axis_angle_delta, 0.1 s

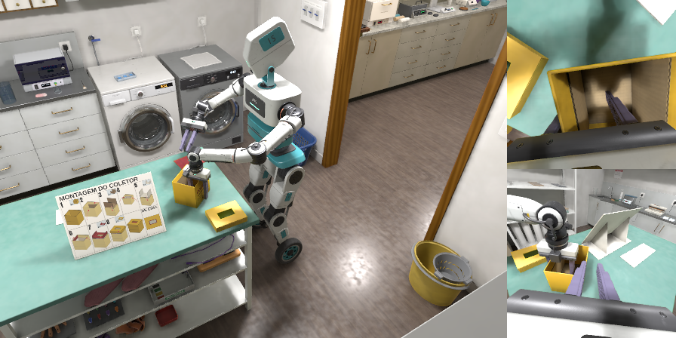R 571 7 216, 67 56 -49, 64 -77 0, 26. L 576 163 23, 0 0 -100, 64 -77 0, 69. Base. Camera 1104 1588 1348, -41 -68 -61, -86 51 1

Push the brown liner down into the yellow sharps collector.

right position: 0.0 0.0 0.0
left position: 0.0 0.0 1.6; rotation: 0.56 0.82 0.11 0.2; gripper: 6.9
base: 0.0 0.0 0.0
